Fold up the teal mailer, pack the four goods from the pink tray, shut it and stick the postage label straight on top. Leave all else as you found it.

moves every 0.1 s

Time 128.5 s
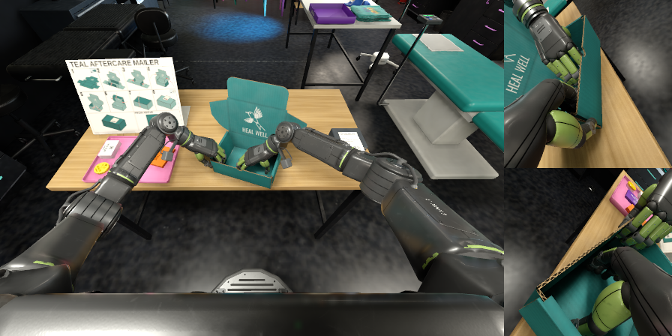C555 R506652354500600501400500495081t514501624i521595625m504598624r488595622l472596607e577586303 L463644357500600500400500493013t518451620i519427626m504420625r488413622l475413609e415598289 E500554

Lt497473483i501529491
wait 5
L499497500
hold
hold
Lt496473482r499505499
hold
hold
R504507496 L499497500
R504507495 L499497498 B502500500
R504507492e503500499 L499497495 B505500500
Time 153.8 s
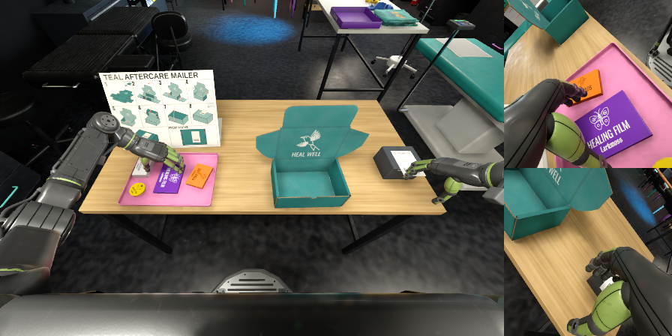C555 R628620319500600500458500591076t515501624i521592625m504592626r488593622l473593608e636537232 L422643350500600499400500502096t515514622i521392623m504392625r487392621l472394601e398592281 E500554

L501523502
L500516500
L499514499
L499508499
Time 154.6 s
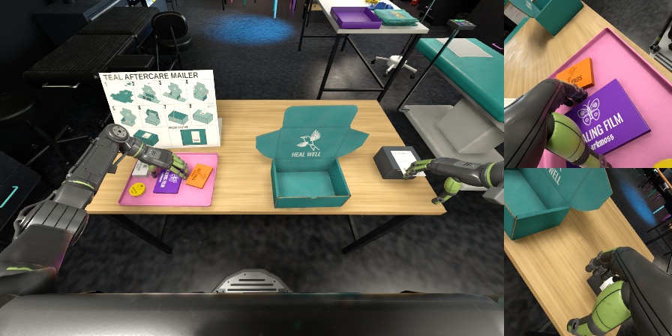C555 R628620319500600500458500591076t515501624i521592625m504592626r488593622l473593608e636537232 L422652351500600500400500502096t515510624i521396625m504393624r487395621l472397603e401594283 E500554

Lr500512501
L499501499m500511501r500505500
Lt500500501i500499500r500499500l500502501
hold
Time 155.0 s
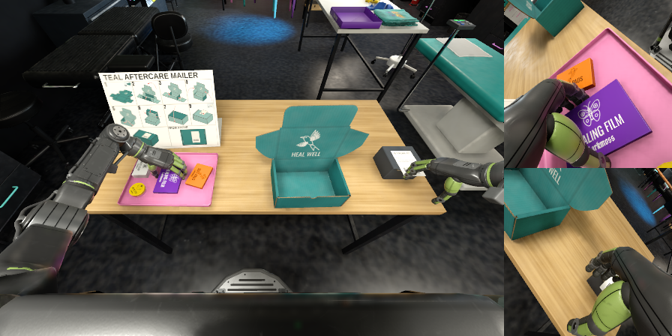C554 R628620319500600500458500591076t515501624i521592625m504592626r488593622l473593608e636537232 L422652351501600500400501502089t515505625i521401625m504401625r487401622l472404606e401594283 E500554

Lm500506501
Lt500482502i500510502r500502500l500502501
Lt501463500i499520502m500510501r501504500
Lt503448494i499528500m500515500r501506501
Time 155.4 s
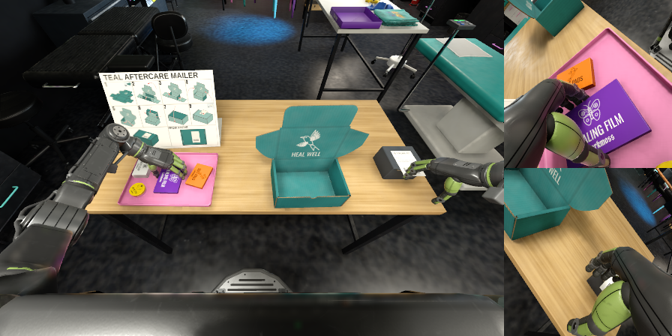C554 R628620319500600500458500591076t515501624i521592625m504592626r488593622l473593608e636537232 L422651351500600500400500502085t515501626i521402626m504401625r487401622l472406607e401594283 E500554

Lt503451494m500516500r500508501
L499501498
Li499529501
L499501498500499500500t502452494
hold
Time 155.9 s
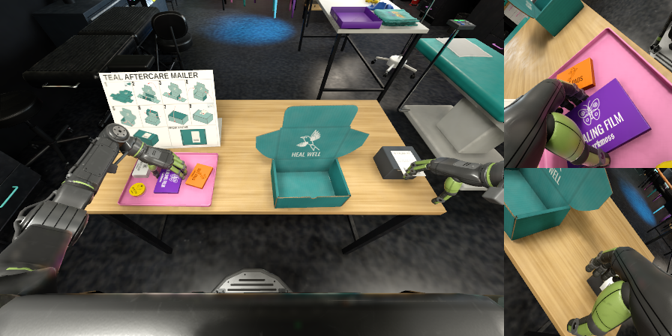C555 R628620319500600500458500591076t515501624i521592625m504592626r488593622l473593608e636537232 L422651351500600500400500502084t516501625i521402625m504402625r487402622l472406608e401594282 E500554

L500500499
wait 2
L500500498
Lt500452494r501507501
hold
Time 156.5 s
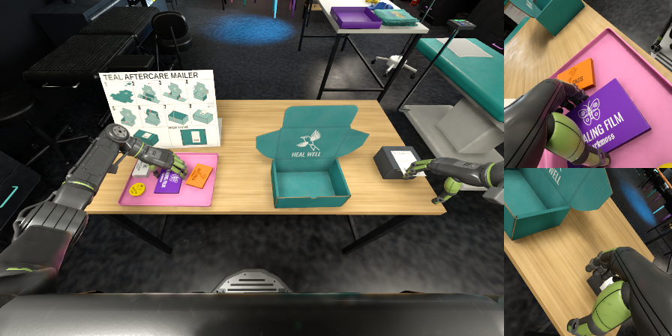C555 R628620319500600500458500591076t515501624i521592625m504592626r488593622l473593608e636537232 L423651351500600500400500501084t516501625i520402626m504402625r487402622l472406608e401594282 E500554

L499498499
L499490499
L500478499
L504463497
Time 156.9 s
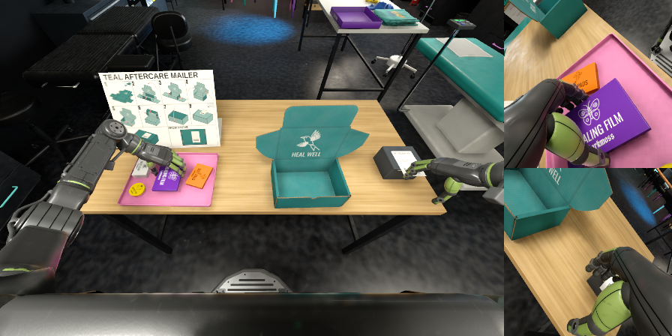C555 R628620319500600500458500591076t515501624i521592625m504592626r488593622l473593608e636537232 L423645350500600500400500501084t515501625i521402625m504402625r487402622l472406608e400593281 E500554

L511455494500498500500
L526464489500495500500
L541479484500493499500
L549487481499492499500
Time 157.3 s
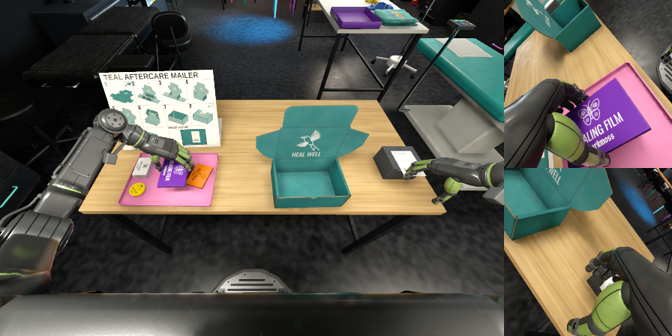C555 R628620319500600500458500591076t515501624i521592625m504592626r488593622l473593608e636537232 L434633347500600501400500495084t515501625i521402625m504402625r487402622l472406608e397594277 E500554

L550488480499492499500
L550489481500492499500
L549489481500491499500t499453494i500529500
L549488481500491500500
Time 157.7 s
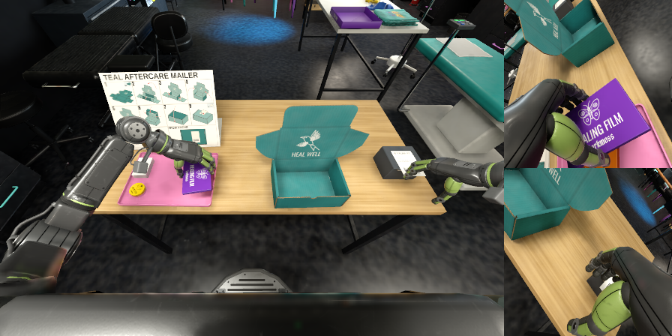C555 R628620319500600500458500591076t515501624i521592625m504592626r488593622l473593608e636537232 L458628338499600500402499481084t514501625i521403626m504402625r487402622l472406608e399599274 E500554

L549489482500492500500
L551491486500495499500
L552492490500497499500
L552495496500500499500t502451494i500527500
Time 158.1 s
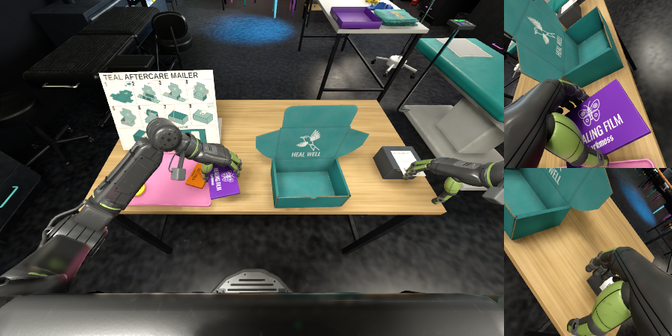C555 R628620319500600500458500591076t515501624i521592625m504592626r488593622l473593608e636537232 L481624333500600500403500474084t513502625i521403626m504402625r487402622l472406608e408603278 E500554

L553497500500503499500
L553499503500505500500
L552499504500505500500
L552499504501505499500t503452494r500507501
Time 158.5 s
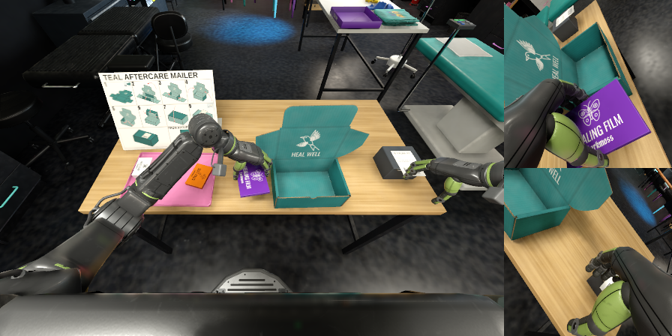C555 R627620319500600500458500591076t515501624i521592625m504592626r488593622l473593608e635537232 L501625334499600499402499480084t513501625i522403625m505402625r488402622l472406608e424604288 E500554

L553498504501506499500
L552499504501506500500
L553499505501505500500
L553499505500505499500t504452494
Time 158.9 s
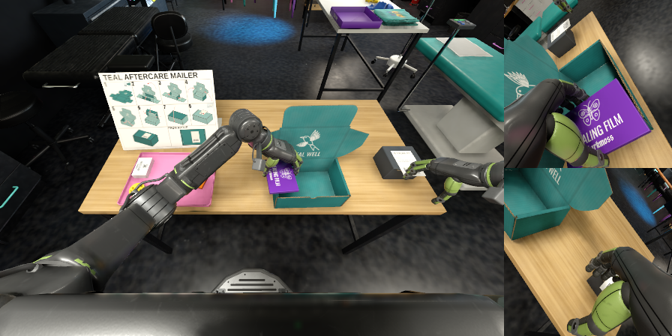C555 R627620319500600500458500591076t515501624i521592625m504592626r488593622l473593608e635537232 L527625337499600500401499489084t514501625i522403625m505402625r487402622l472406608e443601296 E500554

L553498504500506499500e543482514
L552499503501506499500e538472518
L548499504501505499500e534467518
L529499503e522478510
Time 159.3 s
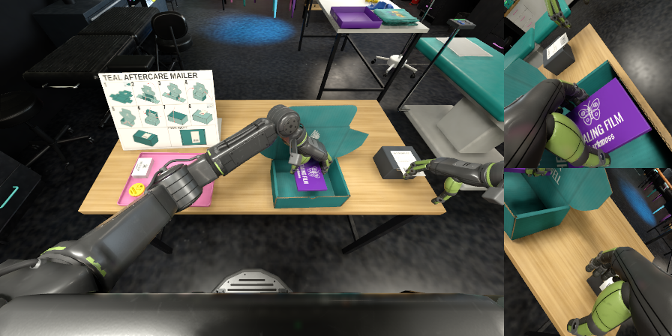C555 R627620319500600500458500591076t515501624i521592625m504592626r488593622l473593608e635537232 L549625339500600500400500497084t516501625i522403625m505402625r487402622l472406608e460590303 E500554

hold
hold
hold
hold
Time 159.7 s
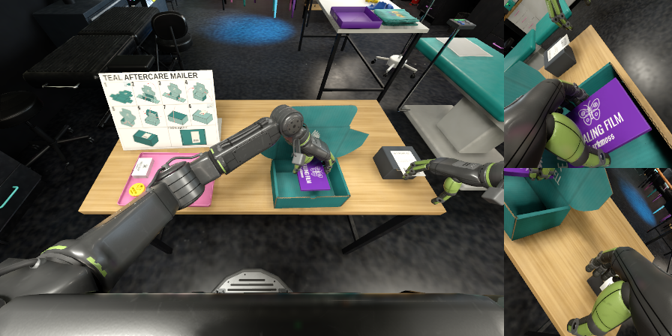C555 R627620319500600500458500591076t515501624i521592625m504592626r488593622l473593608e635537232 L549625339500600500400500497084t516501625i522403625m505402625r487402622l472406608e462589303 E500554

hold
L500516505e503497502
L499533509500501500500e503495503
L498541508e503495503
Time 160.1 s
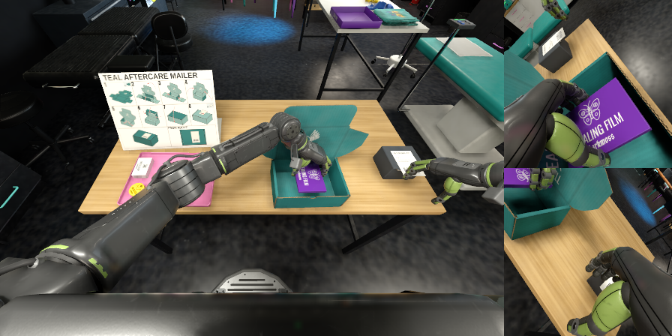C555 R627620319500600500458500591076t515501624i521592625m504592626r488593622l473593608e635537232 L549635342500600500400500498084t516501625i522403625m505402625r487402622l472406608e462588304 E500554

L498540502t501452494e503497501
L498534499e504499500
L499525499e506499499
L499518499e507499499
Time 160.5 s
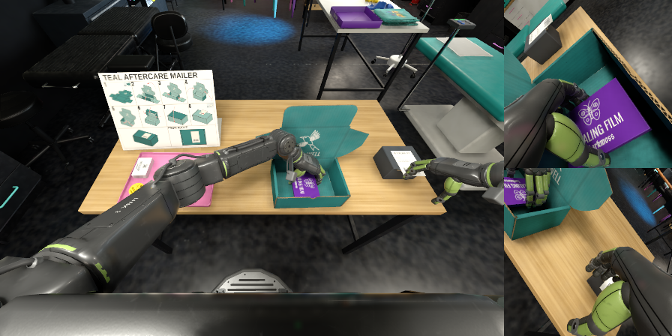C555 R627620319500600500458500591076t515501624i521592625m504592626r488593622l473593608e635537232 L549649342500600500400500498084t516501625i522403625m505402625r487402622l472406608e463587304 E500554

L499514499t500463498i499521501m500511500r500505500e506498500
L499508499t500488501i500507501m500504500r500502500
Lt500501500i500499500m500499500r500499500l500499500
L499498499t500503500i500497500m500497500r500497500l500497499
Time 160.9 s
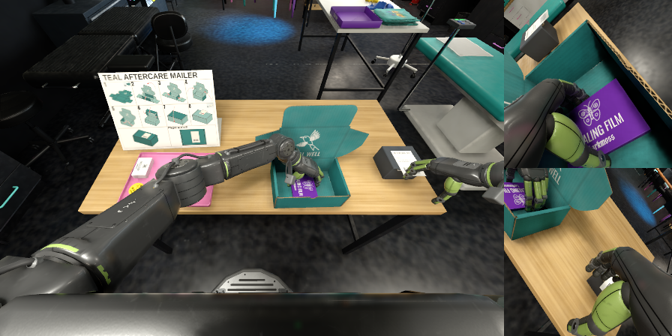C555 R627620319500600500458500591076t515501624i521592625m504592626r488593622l473593608e635537232 L549652342500600500400500498088t516504625i521401625m504401625r487401622l472405607e464586304 E500554

Lt500504500i500496500m500495500r500495500l500495498
Lt500507499i500496500m500493500r500493500l500491496
Li500496499m500495500r500495500l500492496
hold
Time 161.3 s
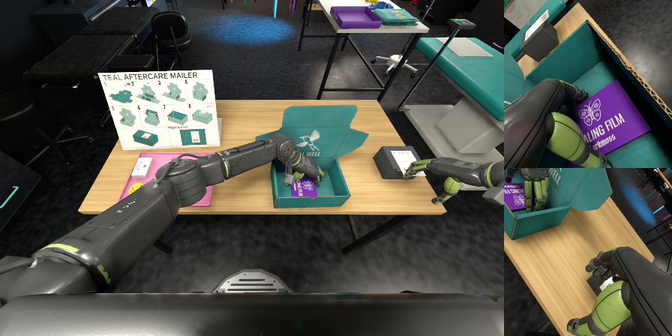C555 R627620319500600500458500591076t515501624i521592625m504592626r488593622l473593608e635537232 L549652342500600500400500498096t516511624i521397625m504394625r487394622l472397603e464586304 E500554

hold
hold
Lt499500500
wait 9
L498498498
hold
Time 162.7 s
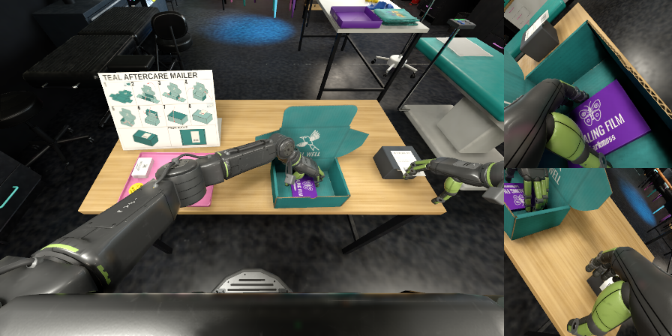C555 R627620319500600500458500591076t515501624i521592625m504592626r488593622l473593608e635537232 L549652342500600500400500498096t515511623i521399626m504394625r487394622l472396602e463587304 E500554

L498498499
hold
hold
L499488498e498491505
L499476498e494483510
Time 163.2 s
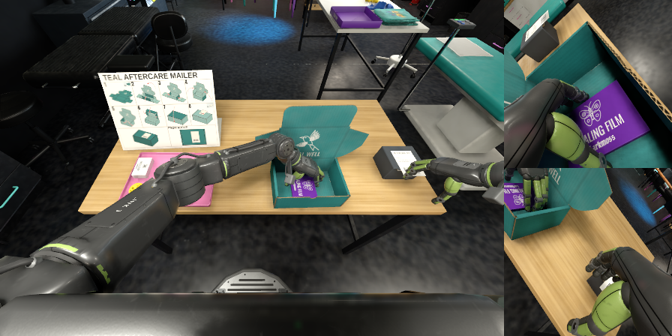C555 R627620319500600500458500591076t515501624i521592625m504592626r488593622l473593608e635537232 L549650342500600500400500497096t515511623i521399626m504394625r487394622l472396602e462585305 E500554

L498462496e490479513
L497454493500500501500t500504498i500490495m500494497r500494497l500496497e487476513
L490451493500499501500t500511494i500485493m500490495r500490495l501495496
L480456492500498500500i500485493r500491495
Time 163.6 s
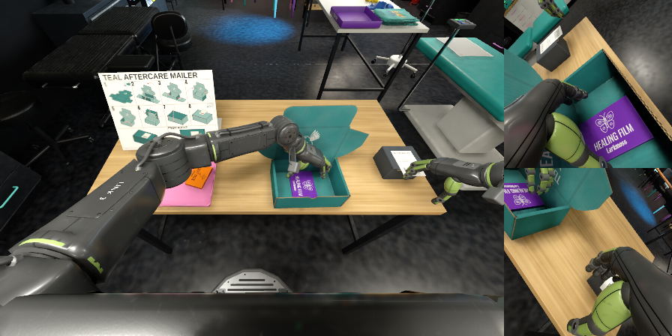C555 R627620319500600500458500591076t515501624i521592625m504592626r488593622l473593608e635537232 L548632340500600500400500497096t515515621i521393624m504388622r487388619l473394601e455575311 E500554

L465470493500496500500t500506496i500489494l500496497
L454486493499495500500i500493496
L448496494499495500500
L447499494499495500500l499496497e450498492
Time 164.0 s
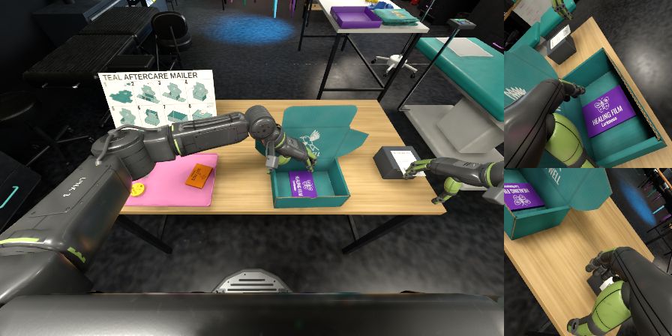C555 R627620319500600500458500591076t515501624i521592625m504592626r488593622l473593608e635537232 L530624338500600500400500490096t515521617i521386621m504384620r487383616l474393601e435573311 E500554

L447500494500495500500e451496489
L448500494500495500500
L448500494499495500500
L448499494499495500500l499496497
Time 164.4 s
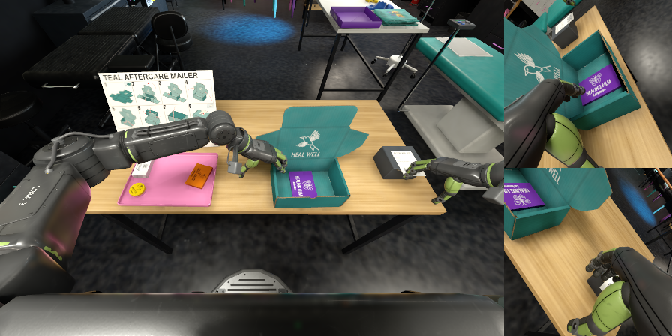C555 R627620319500600500458500591076t515501624i521592625m504592626r488593622l473593608e635537232 L508624335501600501402501482096t515521617i521386621m504384620r487383616l473393600e414572305 E500554

L447500494499495501500
L448500494499495501500
L448500495500493500500l499496497e462492472
L449501498500491500500e465491471
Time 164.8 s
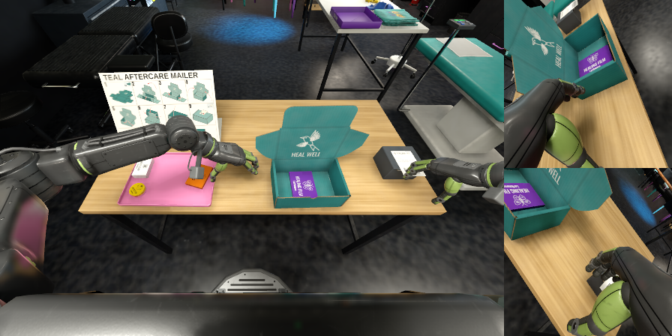C555 R628620319500600500458500591076t515501624i521592625m504592626r488593622l473593608e635537232 L485624333500600500404500474096t515521617i521386621m504384620r487383616l473391599e396570293 E500554

L457503503500488500500e473493475
L466505507499484500500
L475507510499482500500l499498498
L481507512500482500500
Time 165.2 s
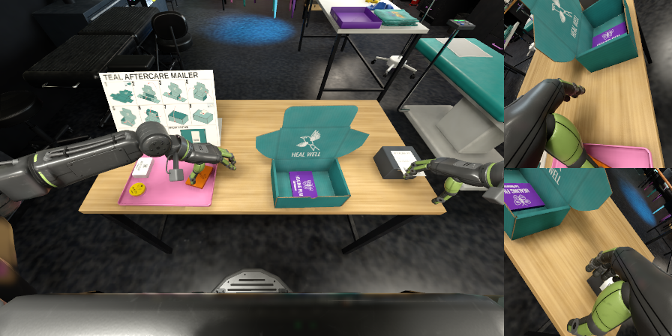C554 R628620319500600500458500591076t515501624i521592625m504592626r488593622l473593608e636537232 L470626336500600500412500453096t515521617i521386621m504384620r487383616l473389598e387568284 E500554

L483507512500482500500
L483506512500482500500
L483506512500482500500l499497497
L483506512501482500500
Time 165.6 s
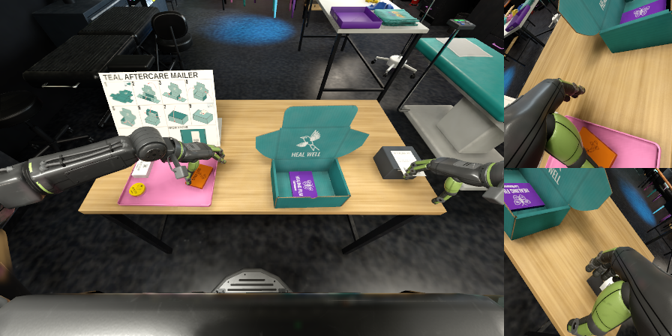C555 R628620319500600500458500591076t515501624i521592625m504592626r488593622l473593608e636537232 L463629342500600499428500431096t515521617i521386621m504384620r487383616l472390598e385569281 E500554

L483507512501482500500
L484507512500482500500
L484506513500483500500
L483506513500483500500
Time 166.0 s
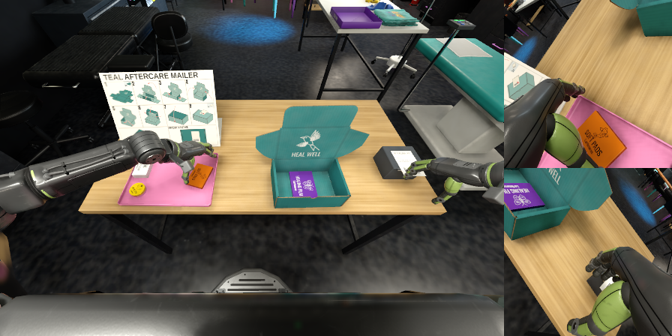C555 R628620319500600500458500591076t515501624i521592625m504592626r488593622l473593608e636537232 L456633348501600500449500414096t515521617i521386621m504384620r487383616l472390598e385571280 E500554

L483507512500482501500
L485506511500483500500
L490503507501490500500
hold
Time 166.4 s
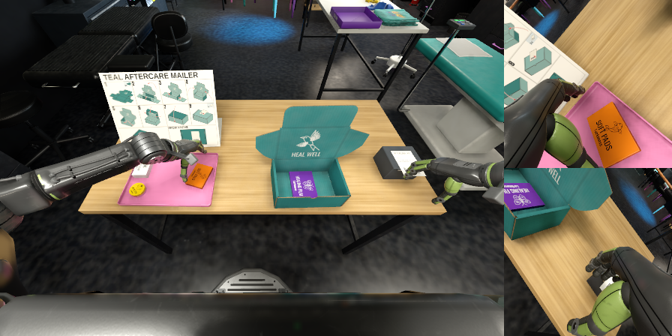C555 R628620319500600500458500591076t515501624i521592625m504592626r488593622l473593608e636537232 L450635352500600500469500405096t515521617i521386621m504384620r487383616l472390598e386574280 E500554

L499499499
L499499498500500500500
L499503498
L500520498e504505502
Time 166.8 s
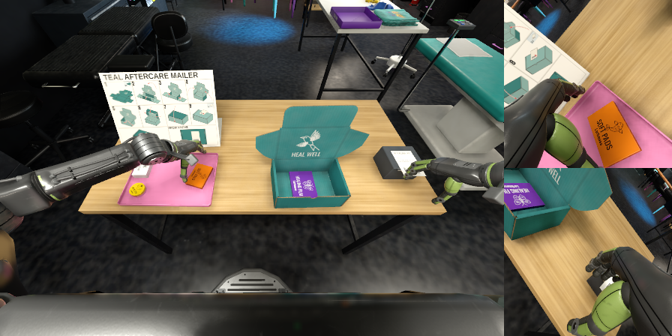C555 R628620319500600500458500591076t515501624i521592625m504592626r488593622l473593608e636537232 L450636352500600500470500405096t515521617i521386620m504384620r487383616l472390598e386574279 E500554

L501536497
L501534497
L500523498
L500516499
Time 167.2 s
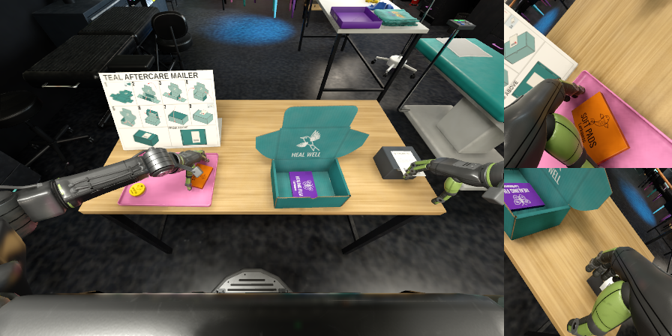C555 R628620319500600500458500591076t515501624i521592625m504592626r488593622l473593608e636537232 L451649351500600500469500405096t515521617i521386620m504384620r487383616l472389598e388579280 E500554

L500514499t500496503i500509504m500507504r500507504l500508505
L499508499t500489506i500513505m500513505r500513505l500509506
L499501499m500513504r500513504l500507504
L498501498t500489504m500513503r500510502l499504502
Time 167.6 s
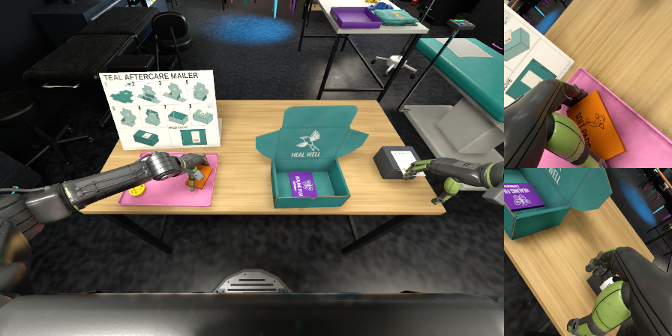C554 R628620319500600500458500591076t515501624i521592625m504592626r488593622l473593608e636537232 L451652352500600501469501405096t515515621i521396625m504389623r487393620l473399604e389581280 E500554

L498501498t500491502i500505500m500511501r500506501
Lt500485503i500511502m500502500r500502500l499498499
L498501497t501467503i500520503m500504500r501506501
Lt501457501i499525503m500506501r501508501
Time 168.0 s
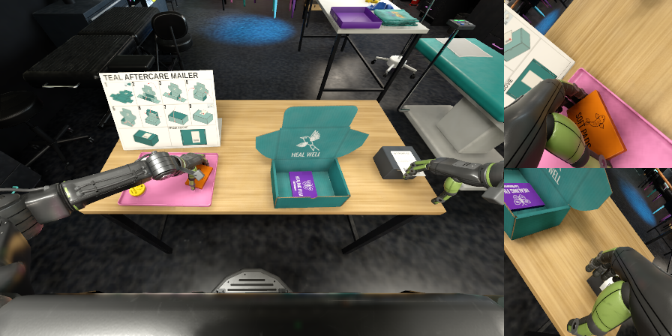C554 R628620319500600500458500591076t515501624i521592625m504592626r488593622l473593608e636537232 L451652352500600501469501405096t515509623i521399625m504396624r487399621l472403606e389581280 E500554

L499500498t501467502i499521503m500505501r500507501
L499499499t500468503i499524501m500510502l500504502
Lt500473503i500522501m500508501l500504502
L499499498t499475503i500520501m500506501
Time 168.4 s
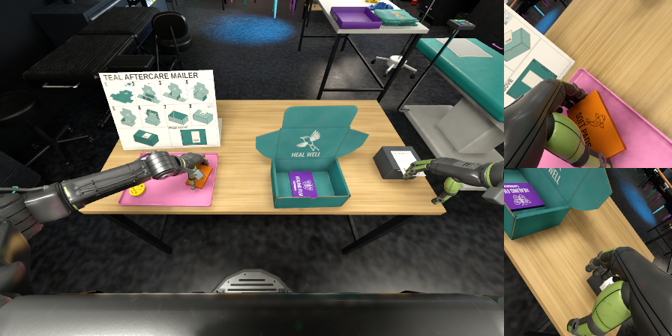C555 R628620319500600500458500591076t515501624i521592625m504592626r488593622l473593608e636537232 L451652352500600501469501405094t515509624i521401625m504399625r487400621l472406607e389581280 E500554

Lt500475504i500518502m500504501r500505501
Lt500477504i500516502m500502501
Lt500479504i500515502r500504501
L499498499
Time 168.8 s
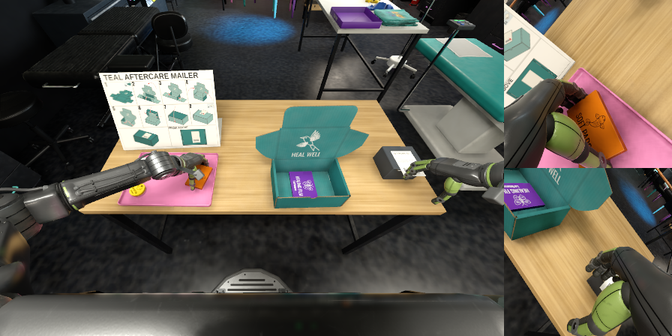C554 R628620319500600500458500591076t515501624i521592625m504592626r488593622l473593608e636537232 L451652352500600500469500405095t515510624i521401625m504399625r487400622l472406608e389581280 E500554

L499490499t500476503i500518501m500503500
L499479499t500473503i499519501m500504500
L500464499500501500500t500472503
L503455496500504500500t501464503i499523502m500506501r501505501
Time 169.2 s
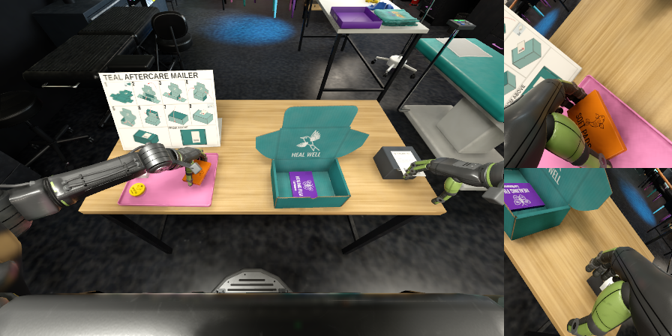C555 R628620319500600500458500591076t515501624i521592625m504592626r488593622l473593608e636537232 L451641351500600500468500405094t515509624i521401624m504400625r487400622l472406608e387577279 E500554

L508464492500510500500t500471503i500520502m500504500
L513481488500516500500t500476503i500518502m500503500r500504501
L515490487500518500500t500479503i500517502m500502500r500503501
L515491487500518500500t500481503i500516502e499490504
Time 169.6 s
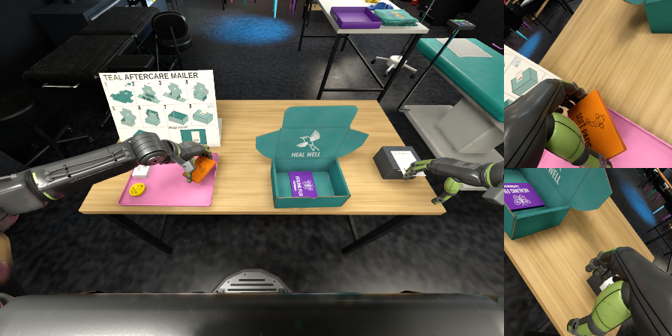C555 R628620319500600500458500591076t515501624i521592625m504592626r488593622l473593608e636537232 L456633347500600500450500413095t515509624i521401624m504399625r487400622l472406608e385572280 E500554

L515491487500518500500t500483503i500515502m500501500r500502500
L515492486500518500500t500484503
L515492486500519499500i500514502
L515492487500518499500t500485503
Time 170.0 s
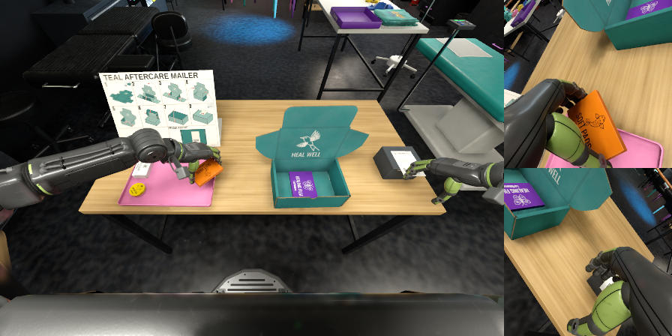C555 R628620319500600500458500591076t515501624i521592625m504592626r488593622l473593608e636537232 L464629341500600501426500433095t515510624i521400624m504399625r487399622l472406608e385569281 E500554

L515492487499518500500r500503501
L515492486499518500500
L515492486500518500500i499514502
L517492487500518500500r500502500
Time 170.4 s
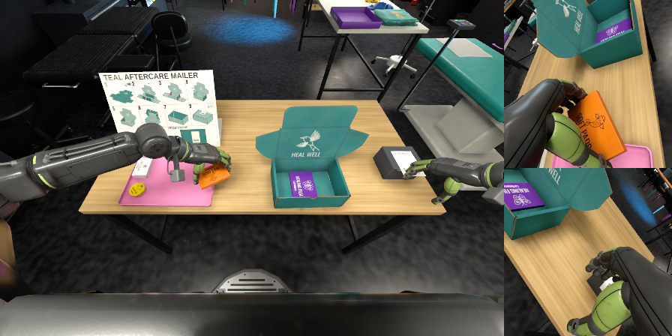C555 R628620319500600500458500591076t515501624i521592625m504592626r488593622l473593608e636537232 L471626336500600500411500455096t515511623i521401625m504399625r487400622l472406608e387568284 E500554

L526492489500518500500m500501500
L536494491500516500500
L544496496500512500500e530503529
L549498500500508500500
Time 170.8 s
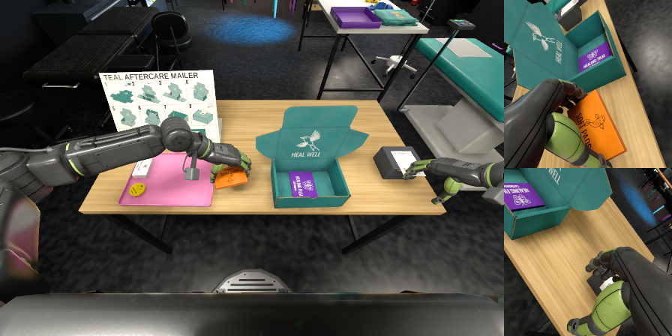C555 R628620319500600500458500591076t515501624i521592625m504592626r488593622l473593608e636537232 L488624333500600500403500475096t515511623i521401625m504399625r487400622l472406608e396569294 E500554

L552499503500506500500
L552500503500505500500
L551499503501505499500t500483503i500515502r500503500
L551499502501505499500e546502521
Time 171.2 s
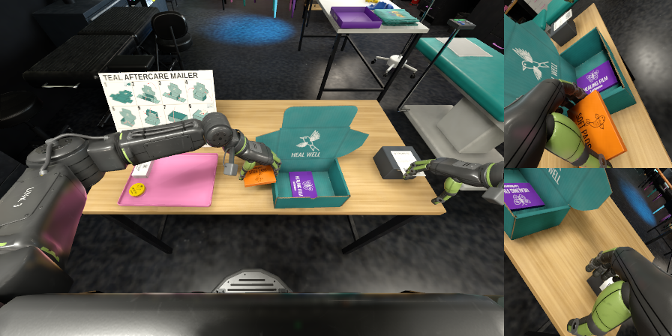C555 R627620319500600500458500591076t515501624i521592625m504592626r488593622l473593608e635537232 L511625335500600500401500483096t515511623i521401625m504399625r487400621l472406608e414572305 E500554

L552499502500505499500
L551499503500505500500
L551499503501505500500
L552499503501505499500t500485503r500504501
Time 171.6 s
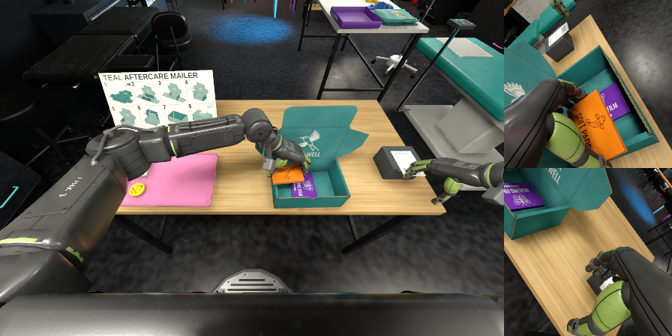C555 R627620319500600500458500591076t515501624i521592625m504592626r488593622l473593608e635537232 L534625336499600499400499491096t515511623i521401625m504399625r487400621l472406608e436572312 E500554

L551499503501505499500
L547499502501505499500
L529498501e534496500
L509499500501501500500i499513502m500503501r500502500
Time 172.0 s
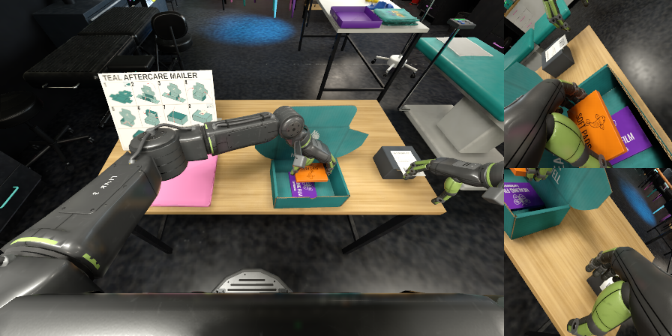C555 R627620319500600500458500591076t515501624i521592625m504592626r488593622l473593608e634537232 L550625338500600500400500497096t515511623i521401625m504399625r487400622l472406608e455572312 E500554

hold
hold
Li500514501
Lt501482504r500503501
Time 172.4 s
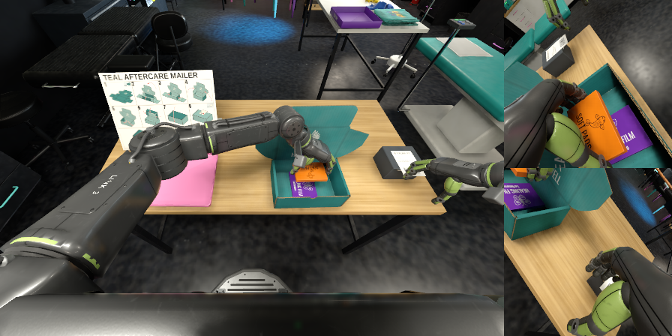C555 R627620319500600500458500591076t515501624i521592625m504592626r488593622l473593608e635537232 L550625338500600500400500497095t515511623i521401625m504400626r487400621l472406608e456571312 E500554

Li500515502
Lt501482504i500513502
L499499499t500477504i499516502m500503500r500502500
Lt501462503i499524501m500507500r500504501
Lt502448500i499532500m500512500r500506501
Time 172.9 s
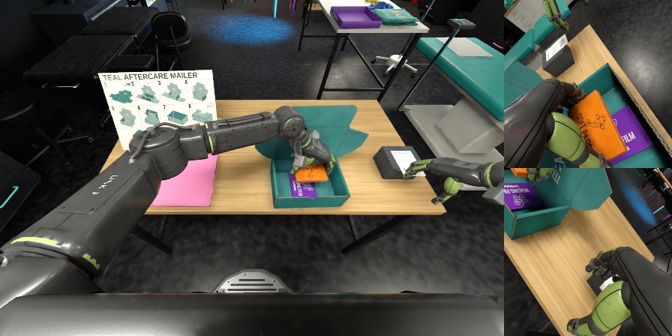C555 R627620319500600500458500591076t515501624i521592625m504592626r488593622l473593608e635537232 L550625338500600500400500497094t515510624i521401625m504400626r487400622l472406608e456571312 E500554

Lt501452501i499531500m500511500
L499511501t500463502i500526501m500508500r500505501
L500532504500501500500t500471503i500523501m500506500r501504500
L500544504t499474503i500521501m500505500r501503500
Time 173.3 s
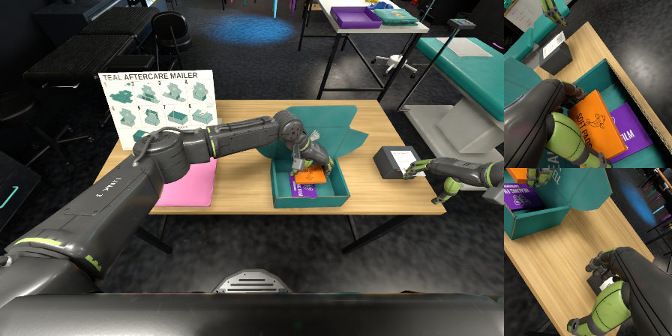C555 R627620319500600500458500591076t515501624i521592625m504592626r488593622l473593608e635537232 L550632339500600500400500497093t516509624i521402625m504401626r487401622l472406608e457575311 E500554

L500544501t499477503i500519501m500504500
L499535500t499479503i500517501m500503500
L499525499t500481503i500516501m500502500
L499514499t500490502i500508501m500501500r500501500
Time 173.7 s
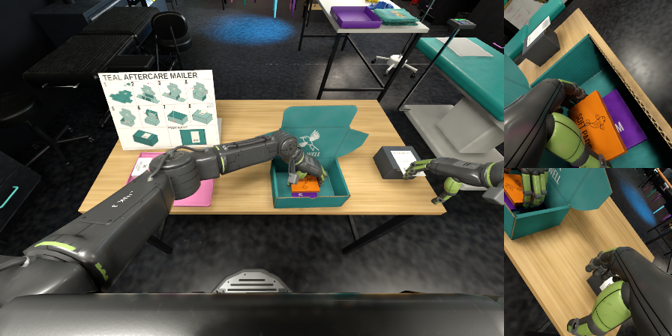C555 R627620319500600500458500591076t515501624i521592625m504592626r488593622l473593608e635537232 L550648339499600500400499498095t515511623i521402625m504401625r488401622l472406608e461583306 E500554

Lt500499500i499500500m499500500r500499500
L499499499t500501500i500498500m500498500r500498500l500498499
Lt500502499i500496500m500496500r500496500l500496498
Lt500505498i500489498m500490498r500490498l499488494
